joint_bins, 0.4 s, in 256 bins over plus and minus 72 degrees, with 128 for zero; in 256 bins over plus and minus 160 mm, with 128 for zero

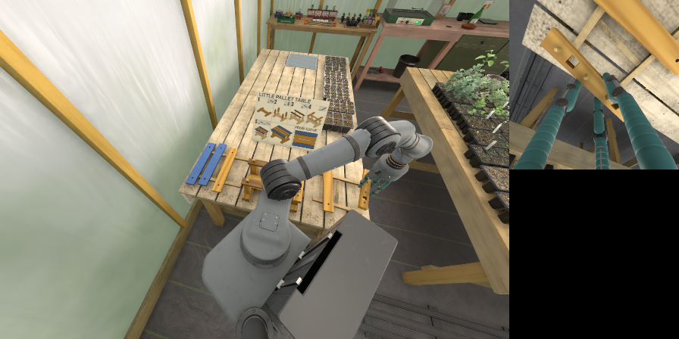R joints 63 58 61 61 -19 68 -67, -114 -562 109, -1 -1 -100, 95 31 -1, 50. Torso joints 788. Base. Camera -10 116 834, 41 -42 -81, -72 -70 0

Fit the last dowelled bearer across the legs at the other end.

103 149 105 155 129 123 130 81 128 128 128 128
